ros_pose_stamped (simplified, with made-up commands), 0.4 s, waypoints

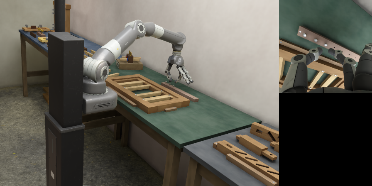R 767 163 982, 0 -2 -100, 38 -92 2, 18, tips 0 -22 176, 30 122 159, 0 19 178, -30 124 158. Base. Camera -623 -1294 1584, 57 75 -34, 81 -58 9
pose: {position: {x: 0.7668, y: 0.1630, z: 0.9818}, orientation: {x: 0.981, y: 0.196, z: -0.004, w: 0.010}}
gripper: {position: 0.0179}
thumb: {thumb_x: 0.0000, thumb_y: -0.0220, thumb_z: 0.1759}
index: {index_x: 0.0303, index_y: 0.1225, index_z: 0.1590}
middle: {middle_x: 0.0000, middle_y: 0.0192, middle_z: 0.1782}
ring: {ring_x: -0.0303, ring_y: 0.1240, ring_z: 0.1577}
base: {forward: 0.0000, left: 0.0000, turn_left: 0.000}

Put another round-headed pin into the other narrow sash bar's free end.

pose: {position: {x: 0.7744, y: 0.1631, z: 0.9705}, orientation: {x: 0.981, y: 0.196, z: 0.001, w: 0.009}}
gripper: {position: 0.0182}
thumb: {thumb_x: 0.0000, thumb_y: -0.0227, thumb_z: 0.1762}
index: {index_x: 0.0303, index_y: 0.1250, index_z: 0.1566}
middle: {middle_x: 0.0000, middle_y: 0.0188, middle_z: 0.1782}
ring: {ring_x: -0.0303, ring_y: 0.1252, ring_z: 0.1570}
base: {forward: 0.0001, left: 0.0000, turn_left: -0.001}
